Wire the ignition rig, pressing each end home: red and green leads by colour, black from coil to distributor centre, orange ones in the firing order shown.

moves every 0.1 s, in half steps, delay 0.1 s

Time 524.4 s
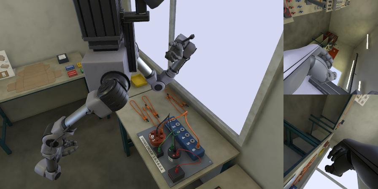C540 R383753434585517549449511585022t515529624i522565625m505565625r489540566l473538560e396668388 L533608463449437441496433574030t515475624i522431625m505431625r489460566l473463559e520692510

B496509526
B493514542
B491518555
B489521564
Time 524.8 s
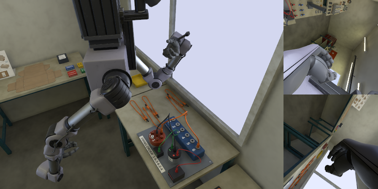C540 R384753432581517556442511581022t515529624i522565625m505565625r489540566l473538560e399668387 L530608473454437437490433574030t515475624i522431625m505431625r489460566l473463559e515692516

B487524573
B486525577
B487525579
B487525580
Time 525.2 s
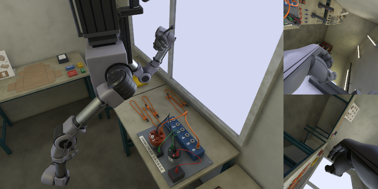C540 R384753426568517572427511567022t515529624i522565625m505565625r489540566l473538560e408668386 L519608496468438429475433570030t515475624i522431625m505431625r489460566l473463559e496692535

B487525577
B488523570
B489520563
B491516553
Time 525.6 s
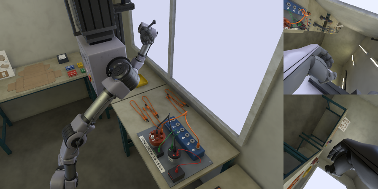C540 R386753421551517584414511550022t515529624i522565625m505565625r489540566l473538560e418668386 L503608518484438424461433563030t515475624i522431625m505431625r489460566l473463559e472692551

B493513541
B496509525
B499504512
B502502509
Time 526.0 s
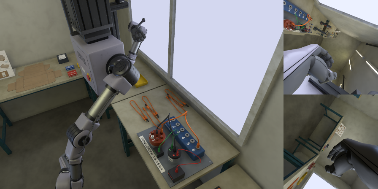C540 R387753418542517589409511541022t515529624i522565625m505565625r489540566l473538560e424668387 L494608526492438422455433559030t515475624i522431625m505431625r489460566l473463559e457692558

B505504517
B507510531
B510514545
B513518558
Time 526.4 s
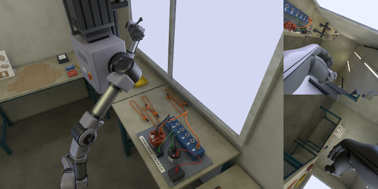C540 R391753418537517591407511535022t515529624i522565625m505565625r489540566l473538560e428668389 L491608533497437422451433556030t515475624i522431625m505431625r489460566l473463559e453692561

B516521569
B517523575
B517524579
B517524579
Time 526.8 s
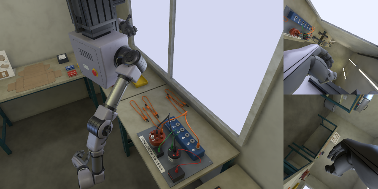C540 R404753421518517597402511516022t515529624i522565625m505565625r489540566l473538560e445668398 L479608553512438423441433545030t515475624i522431625m505431625r489460566l473463559e437692572

B517524577
B516523575
B514520567
R500500497 B513518559
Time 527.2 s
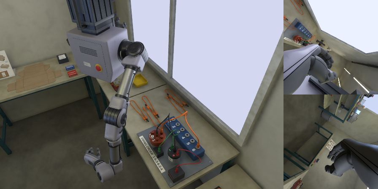C540 R417753426497517598401511495022t515529624i522565625m505565625r489540566l473538560e462668413 L462608571528438427433433531030t515475624i522431625m505431625r489460566l473463559e417692581

B511514548
B508510534
B504505520
hold
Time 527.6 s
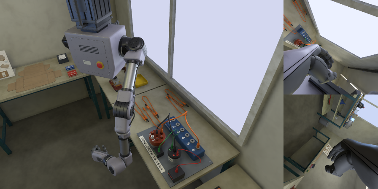C540 R423753430485517597402511483022t515529624i522565625m505565625r489540566l473538560e471668425 L451608579537438431430433523030t515475624i522431625m505431625r489460566l473463559e402692584

hold
hold
hold
hold
hold
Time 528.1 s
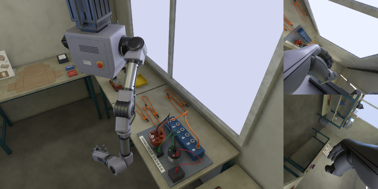C540 R424753430484517597402511482022t515529624i522565625m505565625r489540566l473538560e472668425 L450608579537437432429433523030t515475624i522431625m505431625r489460566l473463559e401692584

R505508512505494497500
R513516527510486495500
R523526544513480490500
R528530550517474486500
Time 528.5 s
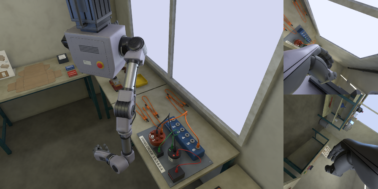C540 R425755433478513597404514476022t515529624i522565625m505565625r489540566l473538560e472668425 L450608580537437432429433523030t515475624i522431625m505431625r489460566l473463559e401692584

R530530557519472484500
R532530561520472483500
R532528561517472480500
R535528564518472479500
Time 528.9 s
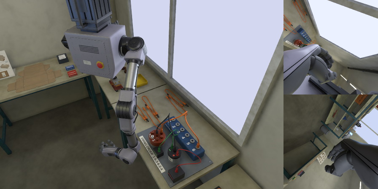C540 R431761445460504592413529461022t515529624i522565625m505565625r489540566l473538560e474668425 L450608580537437432429433523030t515475624i522431625m505431625r489460566l473463559e401692584

R533524563517472477500
R536524565517472477500
R535520564515474476500
R538518567517474475500
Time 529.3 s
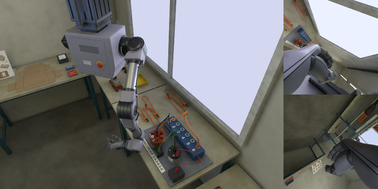C540 R437765457443501582428547449022t515529624i522565625m505565625r489540566l473538560e475669425 L450608580537437432429433523030t515475624i522431625m505431625r489460566l473463559e401692584

R539514565515474473500
R540514564513474472500
R543512563513476472500
R544510562513476472500
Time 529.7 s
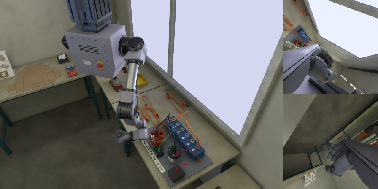C540 R445769470429505570449565443022t515529624i522565625m505565625r489540566l473538560e475671426 L450608580537437432429433523030t515475624i522431625m505431625r489460566l473463559e401692584

R547508562512476471500
R550508561512478471500
R553506561512478471500
R553504558512478471500
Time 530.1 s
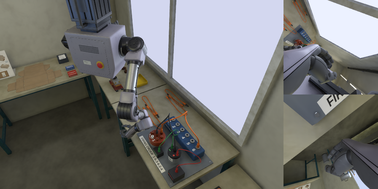C540 R454771482420514558473578443022t515529624i522565625m505565625r489540566l473538560e474674429 L450608580537437432429433523030t515475624i522431625m505431625r489460566l473463559e401692584

R556504561512478468500
R557504559510480467500
R558504558510480467500
R558502558510480467500
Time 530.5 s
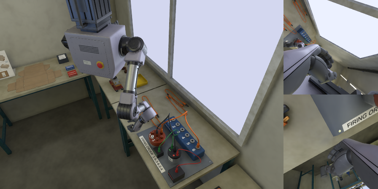C540 R464772492417527548497585447022t515529624i522565625m505565625r489540566l473538560e473678433 L450608580537437432429433523030t515475624i522431625m505431625r489460566l473463559e401692584

R561504561510480467500
R561504558507482467500
R563504559507482464500
R563504559507482464500
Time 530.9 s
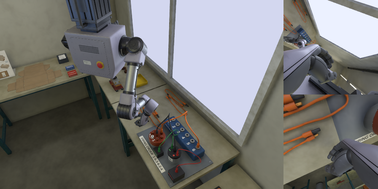C540 R478773505419546538527585455022t515529624i522565625m505565625r489540566l473538560e472684439 L450608580537437432429433523030t515475624i522431625m505431625r489460566l473463559e401692584

R563506559507482464500
R562506556506482466500
R561504558506482466500
R561502561506482466500
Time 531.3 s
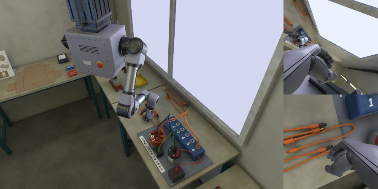C540 R492775517428563530553577465022t515529624i522565625m505565625r489540566l473538560e470690448 L450608580537437432429433523030t515475624i522431625m505431625r489460566l473463559e401692584

R560502559504482464500
R561504561503480463500
R560502559502480464500
R558502558502482464500
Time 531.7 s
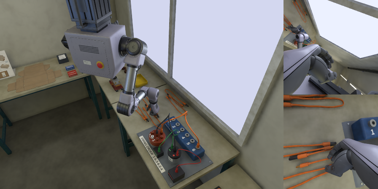C540 R505776529442578523575562476022t515529624i522565625m505565625r489540566l473538560e468696458 L450608580537437432429433523030t515475624i522431625m505431625r489460566l473463559e401692584

R557500559502482464500
R555500558502480464500
R556500561502480464500
R554500560500480466500
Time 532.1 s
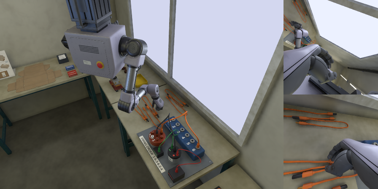C540 R517776541460590517590542488022t515529624i522565625m505565625r489540566l473538560e469700469 L450608580537437432429433523030t515475624i522431625m505431625r489460566l473463559e401692584

R553498558500478466500
R551496557499478465500
R550498556499478465500
R547498556499478467500
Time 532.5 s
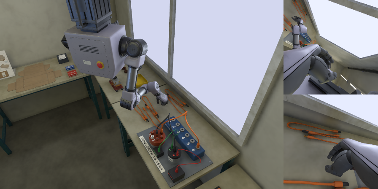C540 R528776551478597513598522500022t515529624i522565625m505565625r489540566l473538560e471703478 L450608580537437432429433523030t515475624i522431625m505431625r489460566l473463559e401692584

R545496555499476467500
R544496553498476469500
R541498551498476472500
R539498547498476472500
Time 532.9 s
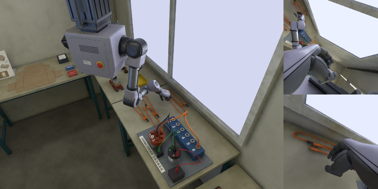C540 R539776564501600509598497519022t515529624i522565625m505565625r489540566l473538560e475705486 L450608580537437432429433523030t515475624i522431625m505431625r489460566l473463559e401692584

R533500539497478476500
R525500532497480482500
R519500527499484486500
R513500516499490489500
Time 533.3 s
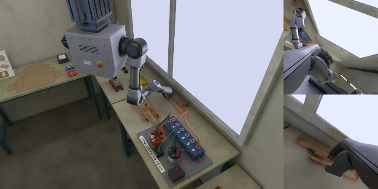C540 R546775572515599508593483534022t515529624i522565625m505565625r489540566l473538560e480706491 L450608580537437432429433523030t515475624i522431625m505431625r489460566l473463559e401692584

R506502508500494494500
R503500503500498497500
hold
hold
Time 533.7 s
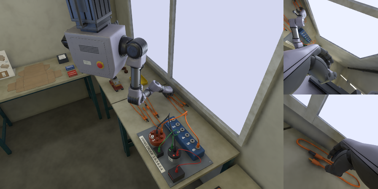C540 R547776573519598508591479537022t515529624i522565625m505565625r489540566l473538560e481706492 L450608580537437432429433523030t515475624i522431625m505431625r489460566l473463559e401692584

hold
hold
R499504510499498510500
R500510518499496520500
R502514528501496527500
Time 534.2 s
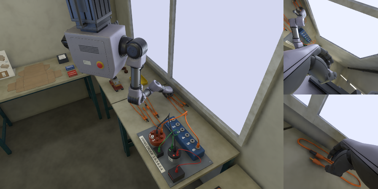C540 R547776574515599508591483538022t515529624i522565625m505565625r489540566l473538560e482706492 L450608579537437432429433523030t515475624i522431625m505431625r489460566l473463559e401692584

R499518528499496528500
R499526523499496523500
R498530514498496514500
R499530504499498507500
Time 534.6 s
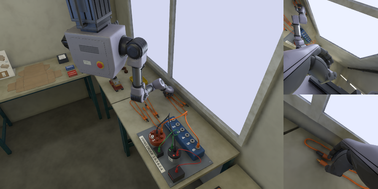C540 R546781580498600508591499540022t515529624i522565625m505565625r489540566l473538560e486707498 L450608580537437432429433523030t515475624i522431625m505431625r489460566l473463559e401692584

R499522502
R496512499
R494504498
R491502495
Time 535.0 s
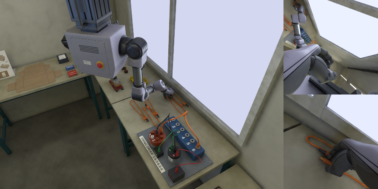C540 R545785580495600508591501541022t515529624i522565625m505565625r489540566l473538560e488707500 L450608580537437432429433523030t515475624i522431625m505431625r489460566l473463559e401692584

R488504495
R488508495
R488514495
R491518495
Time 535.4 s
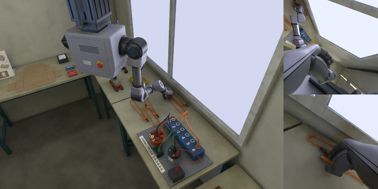C540 R544785579496600508591501541022t515529624i522566625m505566625r489540566l473538560e486707499 L450608580537437432429433523030t515475624i522431625m505431625r489460566l473463559e401692584

R491520495
R493516496t500502500m500502501
Rt500505500
Ri500501500
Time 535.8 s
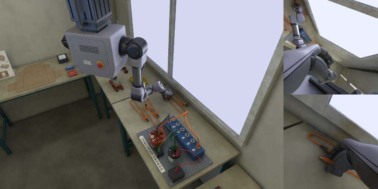C540 R543787579496600508591500541022t515528624i522565625m505564624r489540566l473538560e486707500 L450608580537437432429433523030t515475624i522431625m505431625r489460566l473463559e401692583

Rt500506500
Rt500506500
Rt500507500
Rt500508499
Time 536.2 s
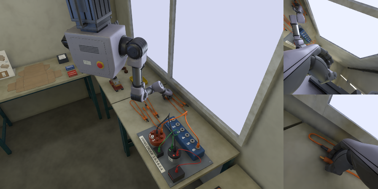C540 R543787579495600508591501541021t515530625i522566625m505565625r489540566l473538560e486707500 L450608580537437432429433523030t515475624i522431625m505431625r489460566l473463559e401692583

Rt501509499
Rt501510499
Rt501511499
Rt501512498
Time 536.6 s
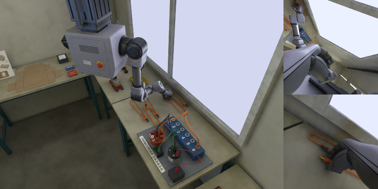C540 R543787579495600508591501541020t514532626i522566625m505566625r489540566l473538560e486707500 L450608580537437432429433523030t515475624i522431625m505431625r489460566l473463559e401692583

Rt502519494i499493498m500494498r500500499l500500499
Rt504530488i499487497m500488496r500500497l500500497
Rt505535483i499484495m500485494
Rr500500497l500500498
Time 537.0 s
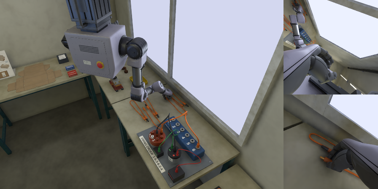C540 R542787579495600508591501541008t514540624i522563625m505563624r489541564l473538558e486707500 L450608580537437432429433523030t515475624i522431625m505431625r489460566l473463559e401692584

Rr500500497l500500498
Rl500500498
Rr500500497l500500498
hold
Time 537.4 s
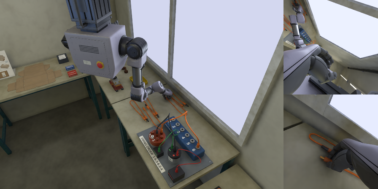C540 R543787579496600508591501541008t514540624i522563625m505563624r489541561l473538555e486707500 L450608580537437432429433523030t515475624i522431625m505431625r489460566l473463559e401692584

Rr500501497l500501498
hold
R498508496
R500498497r500501498l500501498
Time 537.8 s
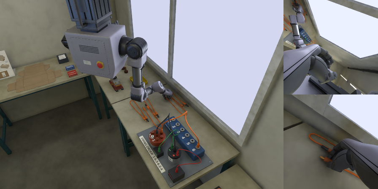C540 R543787579496600508591501541008t514540624i522563625m505563624r488541558l473539553e486707500 L450608580537437432429433523030t515475624i522431625m505431625r489460566l473463559e401692584

R500484500500500500500
R500468503t504527487i499487495m500488495r500501499
R500462503501498498500t504522491i499490497m500491497r500501499l500501499 L500502500
R502472501504494493500 L498520499495502506500
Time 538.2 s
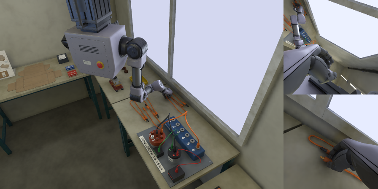C540 R542783579496600508591501541008t514541624i522564625m505563624r488543556l472539551e485707499 L450608580537437432429433523030t515475624i522431625m505431625r489460566l473463559e401692584

R501486498507486485500 L498540499488504511500
R501494496511478481500m500490496 L497556497483504514500
R501494496512474476500t503523490i499488497m500489496 L497564497481504516500
R501494496512470476500t503522491i499489497m500490496 L497570497480504517500
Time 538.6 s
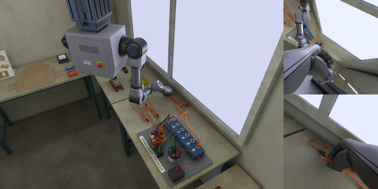C540 R543780579505599514585489551008t514541624i522564625m505564625r488543555l472540551e483707494 L449616579541434436435430530030t515475624i522431625m505431625r489460566l473463559e399696578

R500494494511468481500t504525489i499487496m500488495 L495570496480506517500
R501492490509466484500t504528487i499485495m500487495 L494572495479506519500
R499492492507464485500t505530485i499483494m500485494 L494576495477506520500
R495492490509464487500t504528487i499485495m500487495 L494584492476506522500
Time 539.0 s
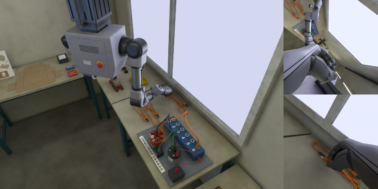C540 R544778578514597522572475565008t514541624i522564626m505563625r488543555l472540551e485706486 L449629579546431444444429542030t515475624i522431625m505431625r489460566l473463559e392702566

R494492492508464488500t504525489i499486496m500488495 L492588491474506525500
R489492491505464491500t504528487i499485495m500487494 L491592489471504525500
R483490496505462494500t504526488 L489594488471504525500
R475488495507464495500t503522490i499488496m500489495 L490592487472504523500
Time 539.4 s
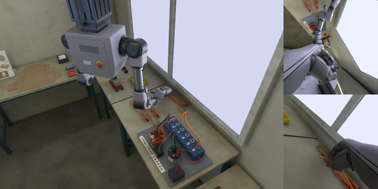C540 R542776577515594531547466581008t515541624i522564626m505563625r488543555l472540551e491705479 L447649578557430457459431559030t515475624i522431625m505431625r489460566l473463559e384706552

R471484497510462495500m500490496 L490590487472504523500
R466482494508462494500 L488586487472504523500
R464478493507462492500 L488580487473504522500
R468474491505462491500t503525489i499486496m500488495 L489570488477504520500
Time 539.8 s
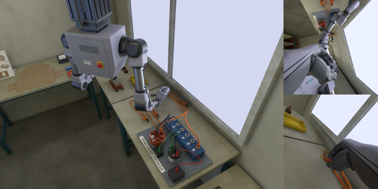C540 R535773576510592539523460589008t515541624i522565626m505563625r488543555l472540551e493704473 L445667575567432470471439574030t515475624i522431625m505431625r489460566l473463559e377706539

R471470488506462490500t504528487i499484495m500487494 L491564489480502517500
R472468487505464488500t504531484i499483494m500485493 L493558489481502516500
R472464484503464487500 L492554488483500514500
R473462482505464485500 L491550489484500513500
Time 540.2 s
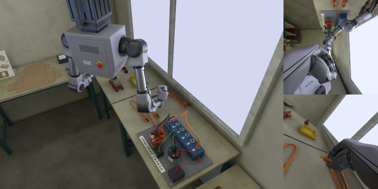C540 R529768574507590543499457590008t515541624i522564626m505563625r488543555l472540551e497702467 L444679573573436477478447582030t515475624i522431625m505431625r489460566l473463559e372705532

R472460481506464484500 L492550491484500513500
R472458481504464483500 L491550489484500513500
R473456482504464483500 L492548491485500514500
R474454481504466483500 L491548489485500514500
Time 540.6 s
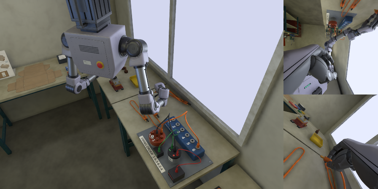C540 R523758570506588548469456584007t514541624i522564626m505563625r488543555l472540551e501699460 L442691571579441486483456588030t515475624i522431625m505431625r489460566l473463559e369704528

R473454482506466481500t504528487i499485495m500487494 L491548489483500514500
R473454482506466481500t505531484i499483494m500485493 L492548488483500514500
R473454482507464482500 L492548488484498513500
R473452482507466482500 L492548488484498513500
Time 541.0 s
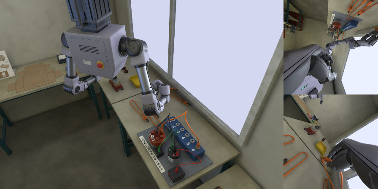C540 R518750566505585552447459574007t514541624i522564626m505563625r488543555l472540551e507695454 L441700570584447491487464592030t515475624i522431625m505431625r489460566l473463559e367703524

R472452481507466482500 L490552487481500513500
R472452484509466484500 L490550487483500514500
R472448484509464484500 L490550487483500514500
R469448484510464485500 L489550485483500514500
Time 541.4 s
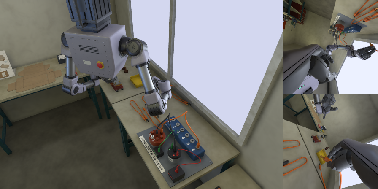C540 R511739563502582558424464554007t514541624i522564626m505563625r488543555l472540551e513691450 L439711567589455499489476596030t515475624i522431625m505431625r489460566l473463559e365703522

R467448483512466486500 L489552482481500513500
R466448484513466488500 L489552482481500513500
R467448483513464488500 L489550482481500513500
R469446484515464489500 L490548484480500514500
